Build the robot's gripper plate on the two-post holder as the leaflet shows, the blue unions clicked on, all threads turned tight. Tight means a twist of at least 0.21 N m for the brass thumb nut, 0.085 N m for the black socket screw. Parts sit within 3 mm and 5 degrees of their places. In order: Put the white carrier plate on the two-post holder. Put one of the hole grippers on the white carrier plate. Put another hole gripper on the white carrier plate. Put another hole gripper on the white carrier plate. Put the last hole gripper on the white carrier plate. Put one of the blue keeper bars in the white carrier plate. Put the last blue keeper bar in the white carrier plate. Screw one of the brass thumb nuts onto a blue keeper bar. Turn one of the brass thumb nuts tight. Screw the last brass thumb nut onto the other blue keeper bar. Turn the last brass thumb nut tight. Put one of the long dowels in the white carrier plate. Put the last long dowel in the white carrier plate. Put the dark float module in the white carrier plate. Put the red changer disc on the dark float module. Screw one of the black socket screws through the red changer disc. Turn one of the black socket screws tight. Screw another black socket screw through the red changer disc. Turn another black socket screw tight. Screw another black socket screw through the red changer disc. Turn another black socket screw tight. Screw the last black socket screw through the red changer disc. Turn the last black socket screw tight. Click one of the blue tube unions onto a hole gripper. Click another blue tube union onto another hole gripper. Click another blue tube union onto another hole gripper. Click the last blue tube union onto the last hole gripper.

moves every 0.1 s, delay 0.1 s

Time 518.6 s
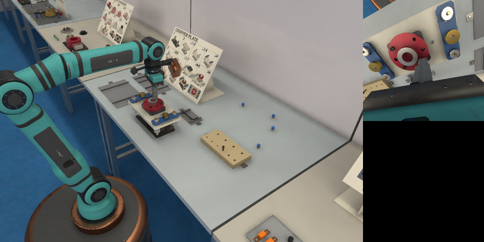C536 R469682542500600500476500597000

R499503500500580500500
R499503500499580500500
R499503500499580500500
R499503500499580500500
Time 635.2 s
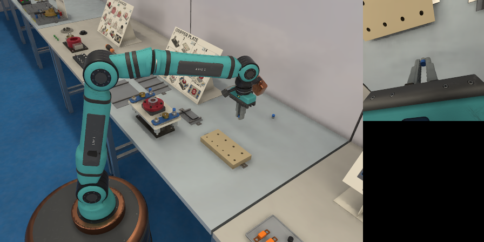C536 R557691514501600500445500584013

R420482491
R420482491
R420482491
R421482491
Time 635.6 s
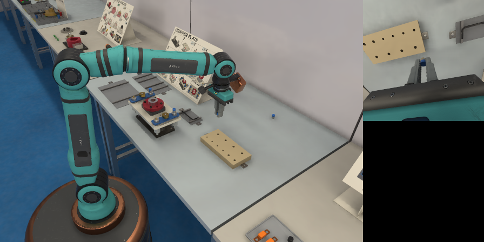C536 R533685511501600500445500584013

R421482491
R421483491
R420485491
R420487491
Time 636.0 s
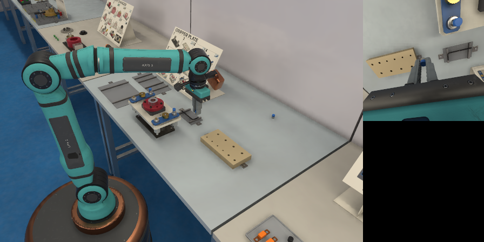C536 R510680509501600500445500584013

R420489491
R422494491
R427499491
R442506493
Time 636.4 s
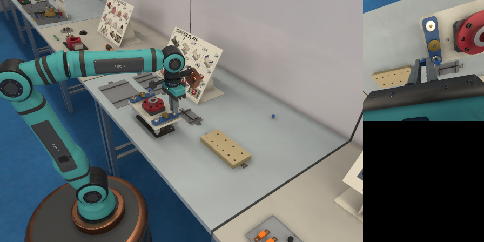C536 R486678506501600500445500584013

R460511495
R478511497
R489507499
hold
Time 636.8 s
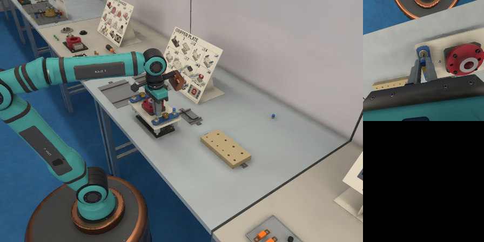C536 R473680505500600500445500584013

hold
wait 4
R500500499
hold
hold
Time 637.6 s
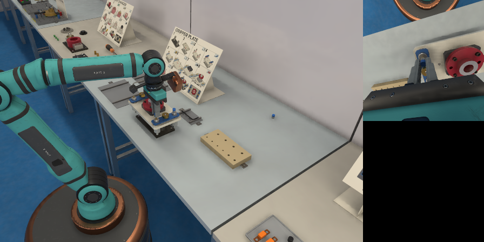C536 R473681505500600500445500584013

R499499499
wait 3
R499501499
R500502499
R500505499
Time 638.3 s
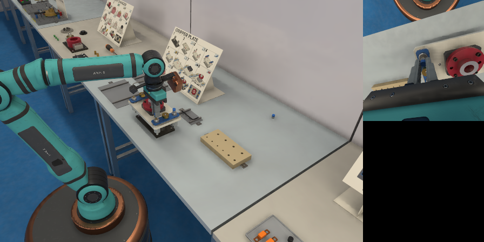C536 R473681504500600500445500584013

R500506499
R499507499
R499507500
R499508500
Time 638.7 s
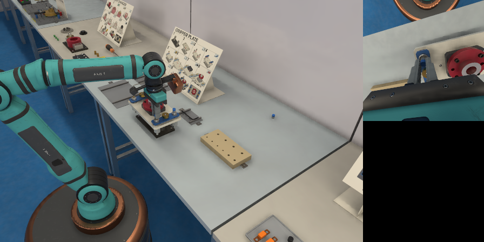C536 R473684504500600500445500584013

R499507500
R499508499
R499510499
hold
